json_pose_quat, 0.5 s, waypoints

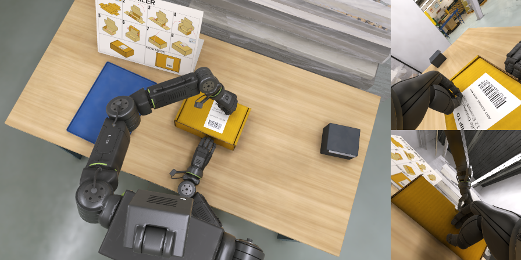R 424 16 839, 81 -3 -59, 59 -2 81, 19, tips 12 23 104, 17 55 105, 3 55 106, -10 56 102, -23 57 91. L 553 -16 900, -1 0 -100, 0 100 0, 0, tips 12 -38 101, 18 -45 106, 3 -40 105, -11 -42 102, -23 -43 92. Base. Camera 95 -60 2165, 26 9 -96, 37 -93 1
{"right": {"position": [0.424, 0.016, 0.839], "rotation": [0.325, 0.641, 0.619, 0.316], "gripper": 0.019, "thumb": [0.012, 0.023, 0.104], "index": [0.017, 0.055, 0.105], "middle": [0.003, 0.055, 0.106], "ring": [-0.010, 0.056, 0.102], "little": [-0.023, 0.057, 0.091]}, "left": {"position": [0.553, -0.016, 0.900], "rotation": [0.004, 0.001, -1.000, 0.001], "gripper": 0.000, "thumb": [0.012, -0.038, 0.101], "index": [0.018, -0.045, 0.106], "middle": [0.003, -0.040, 0.105], "ring": [-0.011, -0.042, 0.102], "little": [-0.023, -0.043, 0.092]}, "base": [0.000, 0.000, 0.000]}

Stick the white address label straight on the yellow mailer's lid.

{"right": {"position": [0.423, 0.016, 0.840], "gripper": 0.020, "index": [0.017, 0.055, 0.106]}, "left": {"position": [0.527, -0.020, 0.889], "rotation": [-0.001, 0.002, -1.000, 0.001], "thumb": [0.011, -0.037, 0.102], "index": [0.018, -0.044, 0.106], "middle": [0.004, -0.040, 0.105], "little": [-0.023, -0.044, 0.092]}}
